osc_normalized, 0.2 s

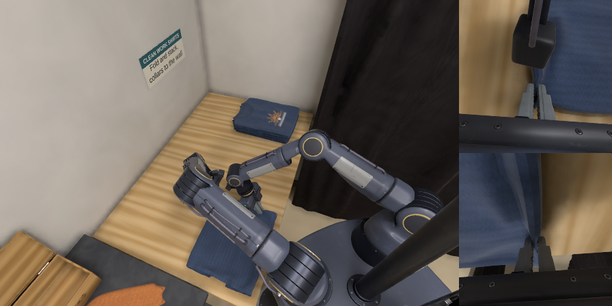R 392 119 33, -33 -33 -88, 71 -70 0, 7. L 515 243 32, -35 -36 -87, -72 70 0, 5. Base. Camera -65 397 980, 64 -22 -74, -37 -93 -5

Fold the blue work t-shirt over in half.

[-0.005, 0.001, 0.085, 0.000, 0.000, 0.000, 0.99, -0.002, 0.003, 0.086, -0.002, 0.004, -0.011, 1.00, 0.000, 0.000, 0.000]
